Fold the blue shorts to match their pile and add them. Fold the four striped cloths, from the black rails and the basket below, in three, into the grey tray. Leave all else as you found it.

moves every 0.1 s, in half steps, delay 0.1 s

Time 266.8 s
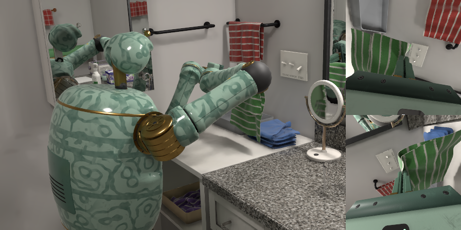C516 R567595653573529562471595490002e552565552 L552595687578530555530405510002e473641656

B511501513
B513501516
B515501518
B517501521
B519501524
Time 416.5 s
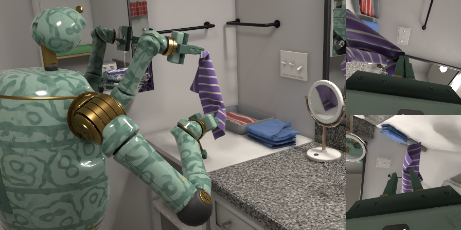C516 R524615606543517589419550530033e502630490 L522557654585525547526403504002e432602632

hold
hold
hold
hold
hold
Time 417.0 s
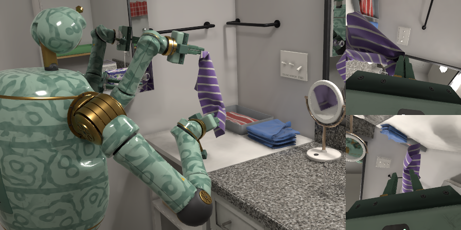C516 R524615606543517589419550530033e502630490 L522557654585525547526403504002e432602632

hold
hold
hold
hold
hold
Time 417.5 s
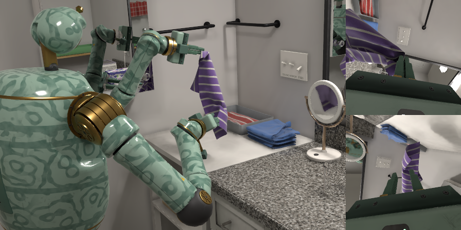C516 R524615606543517589419550530033e502630490 L522557654585525547526403504002e432602632

hold
hold
hold
hold
hold
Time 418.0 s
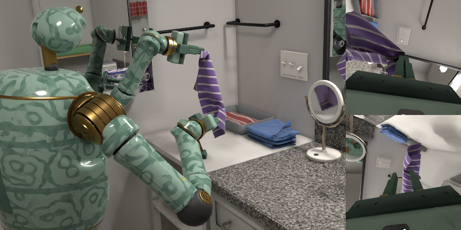C516 R524615606543517589419550530033e502630490 L522557654585525547526403504002e432602632

hold
hold
hold
hold
hold
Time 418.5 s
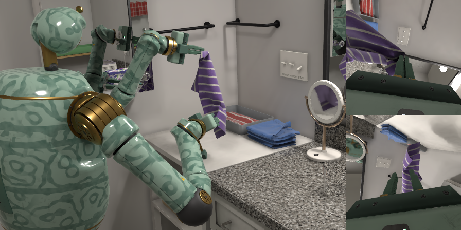C516 R524615606543517589419550530033e502630490 L522557654585525547526403504002e432602632

hold
hold
hold
hold
hold
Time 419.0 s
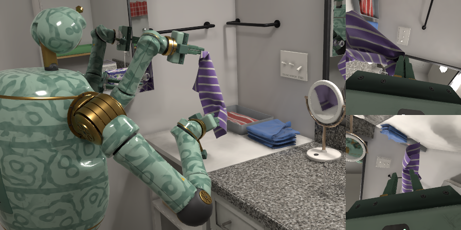C516 R524615606543517589419550530033e502630490 L522557654585525547526403504002e432602632

hold
hold
hold
hold
hold
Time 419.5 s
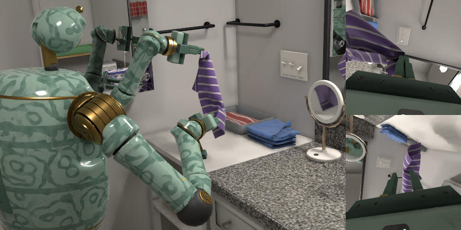C516 R524615606543517589419550530033e502630490 L522557654585525547526403504002e432602632

hold
hold
hold
hold
hold
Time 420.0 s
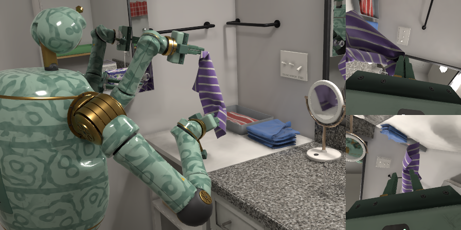C516 R524615606543517589419550530033e502630490 L522557654585525547526403504002e432602632

hold
hold
hold
hold
hold
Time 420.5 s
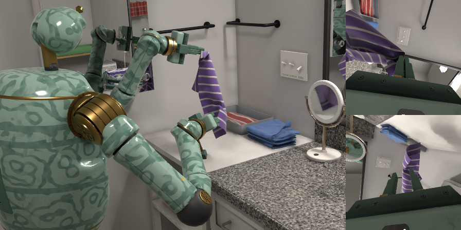C516 R524615606543517589419550530033e502630490 L522557654585525547526403504002e432602632

hold
hold
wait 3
R497496501506498502500 L498488499
R497494503510494502500 L497476497
R497494503514492504500 L493464495501500498500
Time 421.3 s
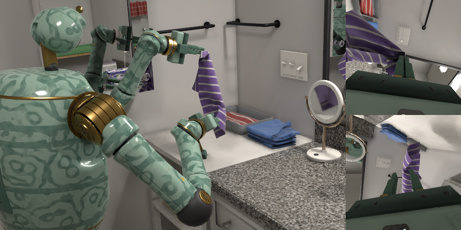C516 R524615606543516589418549530033e502630489 L522556654585525547525403504002e432601632

R496494505518492503500 L492456494
R496492509520490504500 L491452496501500498500
R496490509522490505500 L491450496
R495490511523490503500 L492450494501500498500
R495490511523490503500 L492450494
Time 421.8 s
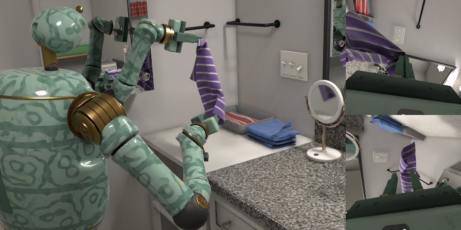C516 R523613609534503594414540531033e499632488 L520545653585523547524403504002e435594632

R497490512523490503500 L491452496502500496500
R496490514522488505500 L493454497
R496488514522488505500 L493458497
R496488514521488507500 L493460495501498498500
R498490516518486508500 L493462495
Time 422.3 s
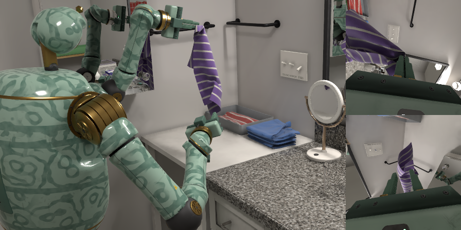C516 R523610612525483595409530529033e495636491 L518532652585522547523403503002e438585631

R498490521518484508500 L493462497e500468506
R498490521518484508500 L494464498e493464517
R500488522518486510500 L493464497
R501488524518486510500 L493466495501502498500
R502488527518484508500 L493466495
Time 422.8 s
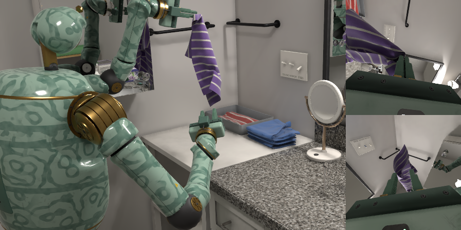C516 R522607618514468594404518520033e496636498 L516522651585521548522403503002e438576632

R502490527518484508500 L494468498
R501490529518486510500 L494470498
R502488531518486510500 L493468495
R504488532518486510500 L494472498
R507488531516486509500 L494474498501500498500
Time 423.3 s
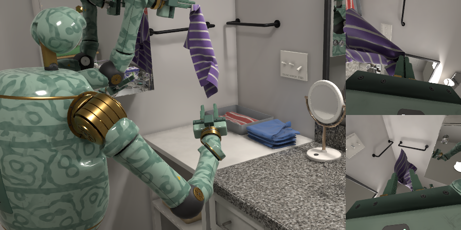C516 R523605626504453588401507508033e498635509 L515514650586520548522402503002e438569632

R506490528515488506500 L496478498
R503490523513490505500 L497482497
R502492516508492506500 L497488497
R501496509
hold
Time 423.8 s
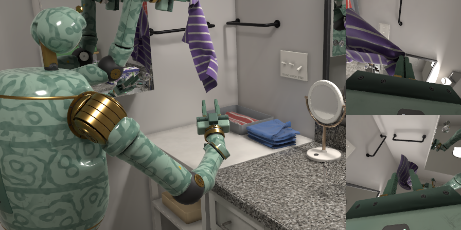C516 R525602633498442581400500498033e499631521 L514509650586520548521402502002e438564631

hold
L498498499
hold
hold
hold
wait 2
